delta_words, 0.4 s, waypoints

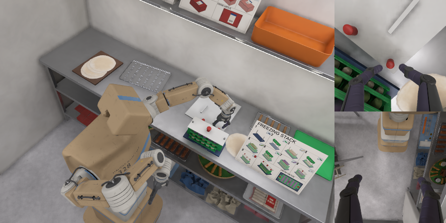R 66 1172 456, 0 100 0, 52 0 85, 126, tips 0 -74 146, 0 74 147. L 484 1366 980, -1 100 0, 99 1 15, 37, tips 0 28 145, 0 -26 146. Base. Camera 1414, 7 78 62, 100 -9 0

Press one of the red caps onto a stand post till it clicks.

R right 0 tipaway 0 L down 21 cw 1 tipright 1 close 4t500499501i500499501
